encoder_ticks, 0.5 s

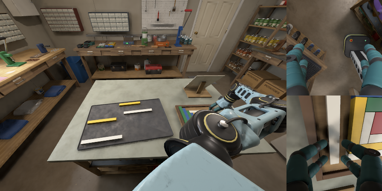R joints 98 124 -118 50 110 -77 -122, 21 -733 50, 13 14 -98, 70 69 19, 26, tips 19 -21 131, 19 22 131, -19 22 131, -19 -22 130. L joints 71 82 -46 107 -85 115 -64, 393 410 304, 0 0 -100, 0 -100 0, 112, tips 19 66 131, 19 -66 131, -19 -66 131, -19 66 131. Torso joints 725. Base. Head -47 42. Camera 108 -63 612, 50 -55 -67, -73 -68 0
3161,3461,708,2622,3303,1177,663,26,19,-21,131,19,22,131,-19,22,131,-19,-22,130,2861,2979,1523,3268,1085,3357,1316,112,19,66,131,19,-66,131,-19,-66,131,-19,66,131,725,0,0,2048,1510,2526

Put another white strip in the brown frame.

3119,3550,742,2755,3300,1191,696,28,19,-22,131,19,21,131,-19,22,131,-19,-21,130,2861,2978,1523,3268,1085,3358,1316,112,19,66,131,19,-66,131,-19,-66,131,-19,66,131,725,0,0,2048,1511,2526
